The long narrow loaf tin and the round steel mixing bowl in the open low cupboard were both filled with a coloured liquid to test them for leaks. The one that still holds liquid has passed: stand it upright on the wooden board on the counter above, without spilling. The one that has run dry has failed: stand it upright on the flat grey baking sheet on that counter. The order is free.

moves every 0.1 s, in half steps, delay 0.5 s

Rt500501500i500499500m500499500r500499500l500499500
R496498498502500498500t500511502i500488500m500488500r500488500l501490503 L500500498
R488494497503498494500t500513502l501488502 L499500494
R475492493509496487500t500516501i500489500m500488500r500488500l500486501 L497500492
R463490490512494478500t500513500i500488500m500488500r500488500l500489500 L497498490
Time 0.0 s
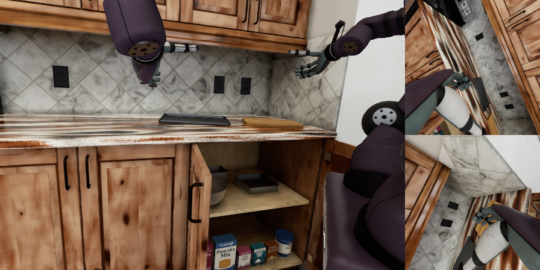C512 R596470510419508559556543571114t515476637i521609641m504609641r487610636l472611618e678449386 L481484402552499585579463451114t515524637i521391641m504391641r487390636l472389618e546438306

R450494486517494472500t500512500i500488500m500488500r500488500l500489500 L497498490
R441502481518494466500t500505500i500489500m500490500r500490500l500495500 L495498489
R439514477520496461500t500503500i500495500m500495500r500495500l500496500 L494500487
R440526473519498459500t500504500m500499500 L492500483
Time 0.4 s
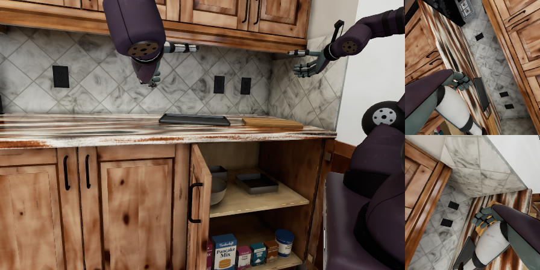C512 R594469510419510558557539572091t515490640i521597641m504597641r487597636l473597621e677448387 L480485402552499585579463451114t515524637i521391641m504391641r487390636l472389618e546438306

R446540472517500460500t500513500i500495499m500498499r500499500 L491500479
R452550469517502458500t500503501i500497500m500498500 L489498477
R458562467513504458500t500496500i500501500m500499500 L489498475
R462568466513506456500e447476514 L489498473
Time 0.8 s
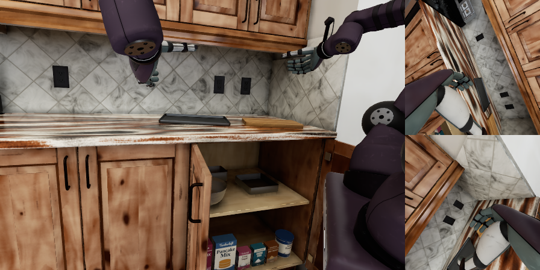C512 R584470507420519557560520577067t515501640i521583641m504583641r488584636l473587621e668442385 L479484400552499585579463451114t515524637i521391641m504391641r487390636l472389618e546438306

R465576464509508457500e449476524 L488498469
R471582463507510457500 L486498469
R477582460505512457500 L489498471
R481580460505514457500 L489498473
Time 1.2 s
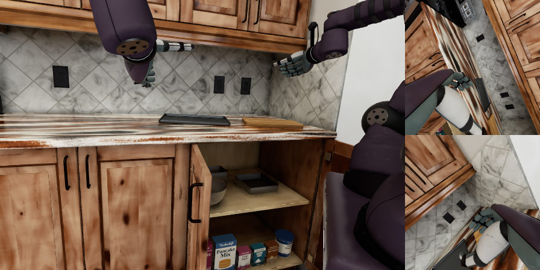C512 R577477503426531559562500578058t515508640i521580640m504582640r488583636l473585621e659439383 L478485397552499585579463451114t515524637i521391641m504391641r487390636l472389618e545438306

R485572459503514457500 L491498475
R491564461501512458500 L491498477
R497550460501510458500 L492500481
R501538462499508456500 L494498483
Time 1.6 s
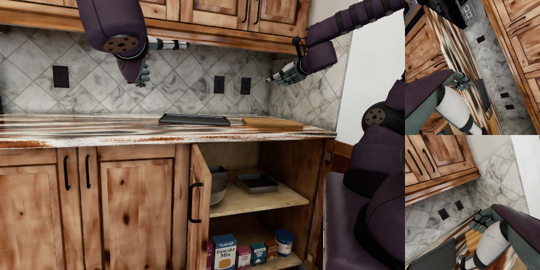C512 R571493496441547566564476574065t515502640i521582640m504582640r488583636l473585621e648433389 L475485391552499585579463451114t515524637i521391641m504391641r487390636l472389618e545439305

R502524466499506458500 L494498487
R503512473499502460500 L497498488
R502506482500498468500 L499498492
R501502490499496478500 L499498492
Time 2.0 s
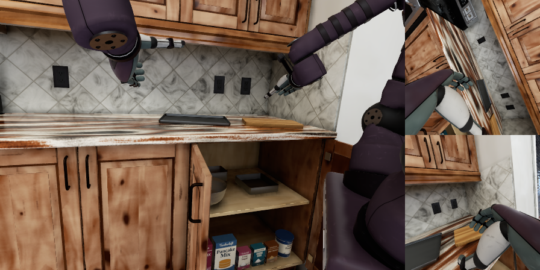C512 R570505489460559571561459568065t515502640i521582640m504582640r488583636l473585621e640430401 L473485387552499585579463451114t515524637i521391641m504391641r487390636l472389618e544439304

R502500496500496486500
L502498496
R502498500500498498500
R502500500
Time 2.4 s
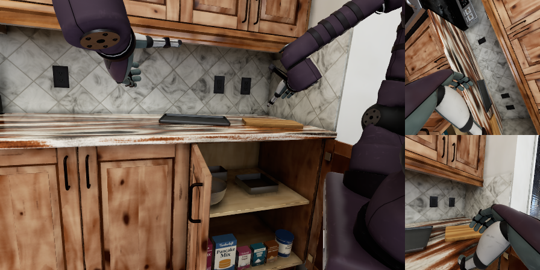C512 R571509484477566571550445567065t515502640i521582640m504582640r488583636l473585621e636430407 L472485385552499585579463451114t515524637i521391641m504391641r487390636l472389618e543440304

Re499500490
hold
hold
hold
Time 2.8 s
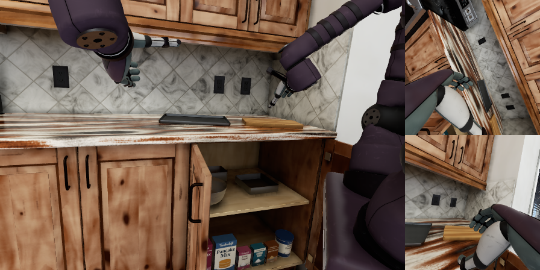C512 R571509484480568571545442568065t515502640i521582640m504582640r488583636l473585621e636430407 L471485384552499585579463451114t515524637i521391641m504391641r487390636l472389618e543440304

hold
R504498500
R506496499 L504496500
hold
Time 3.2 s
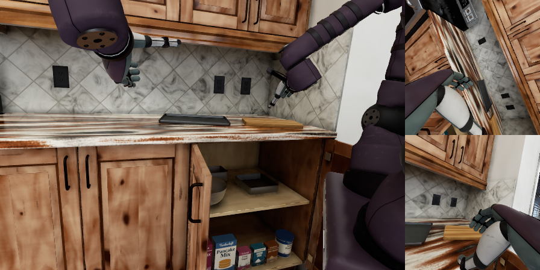C512 R570510483480568571546443568065t515502640i521582640m504582640r488583636l473585621e636430406 L471485384552499585579463451114t515524637i521391641m504391641r487390636l472389618e543440304

R504498500
hold
hold
hold
L504498500
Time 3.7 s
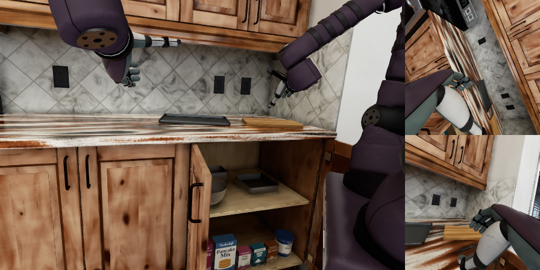C512 R571509483480568571546443568065t515502640i521582640m504582640r488583636l473585621e636430405 L472484384552499585579463451114t515524637i521391641m504391641r487390636l472389618e543440304

R502504500e500504502 L504502500
R502512500e500514502 L504510500e500512500
R502524500e500524500 L502522500e500524500
R502534500e500536498 L502532500e500536500
R502544500e500546498 L502542500e500546500
R502552500e498552504 L502552500e498552502
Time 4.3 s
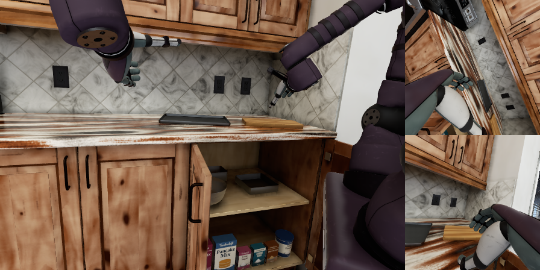C512 R571509483480568571546443568065t515502640i521582640m504582640r488583636l473585621e636430405 L472484384552499585579463451114t515524637i521391641m504391641r487390636l472389618e544440304

R504562500e496552515 L502562500e496554502
R504560500e496552515 L502560500e496554502
R504560500e495552513 L504558500e496554500
R502554500e498552504 L504552500e500552500
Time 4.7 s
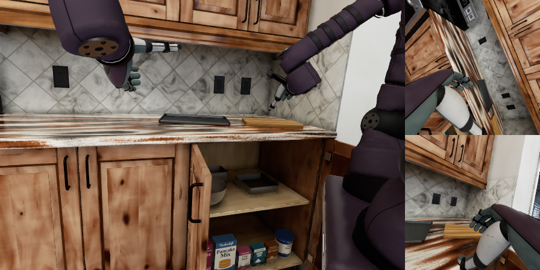C512 R571514483480568571546443568065t515502640i521582640m504582640r488583636l473585621e636435406 L472489384552499585579463451114t515524637i521391641m504391641r487390636l472389618e543445304

R502552500e498552502 L504552500e500552500
R502548500e500552498 L502548500e500552500
R502550500e500552500 L502550500e500552500
R502548500e502552496 L502548500e500552500
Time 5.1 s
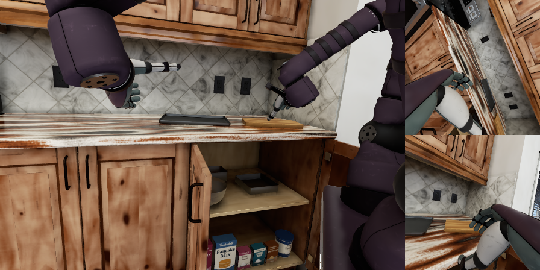C512 R571524483480568571546443568065t515502640i521582640m504582640r488583636l473585621e636444408 L472499384552499585579463451114t515524637i521391641m504391641r487390636l472389618e543454304

R502548500e502552496 L502548500e500552500
R502550500e500552498 L502548500e500552500
R502550500e500552498 L502548500e500552500
R502554500e498552502 L502552500e500552500
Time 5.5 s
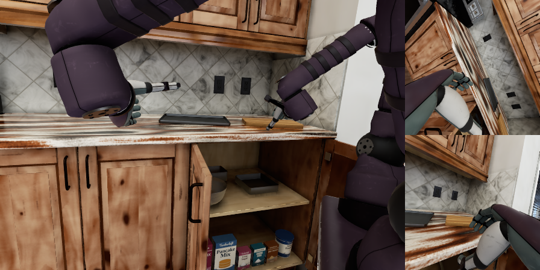C512 R571532483480568571546443568065t515502640i521582640m504582640r488583636l473585621e635451408 L472507384552499585579463451114t515524637i521391641m504391641r487390636l472389618e543461304

R502550500e500552500 L502550500e500552500
R502550500e502552498 L504548500e502552500
R502550500e502552498 L504548500e502552500
R502552500e500552500 L504550500e500552500
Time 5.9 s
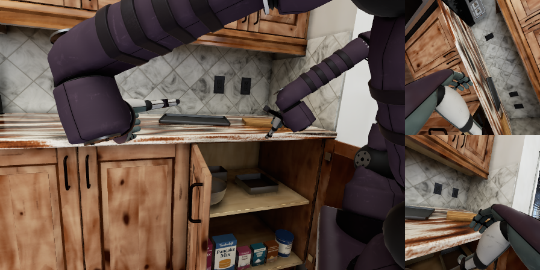C512 R571541483480568571546443568065t515502640i521582640m504582640r488583636l473585621e635460408 L472516384552499585579463451114t515524637i521391641m504391641r487390636l472389618e543470304

R502552500e498552502 L502552500e498552500
R502548500e502552498 L502548500e500552500
R502550500e500552500 L502550500e500552500
R502548500e502552498 L502548500e500552500
